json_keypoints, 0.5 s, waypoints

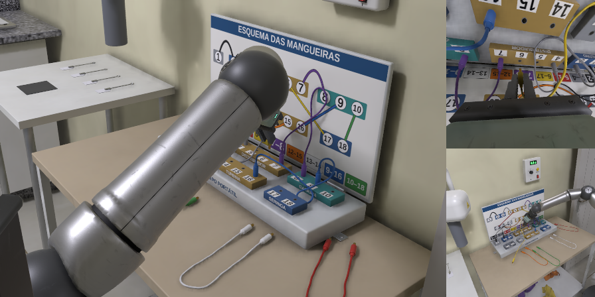R 719 -279 122, 47 -33 -82, 57 82 0, 10. Base. Camera -427 -232 639, 90 5 -43, 6 -100 1
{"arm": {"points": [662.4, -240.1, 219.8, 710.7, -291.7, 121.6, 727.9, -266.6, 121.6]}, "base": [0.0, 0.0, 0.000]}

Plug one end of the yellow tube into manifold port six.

{"arm": {"points": [662.0, -239.7, 210.7, 713.4, -287.1, 112.7, 724.6, -270.6, 112.6]}, "base": [0.2, 0.1, -0.001]}
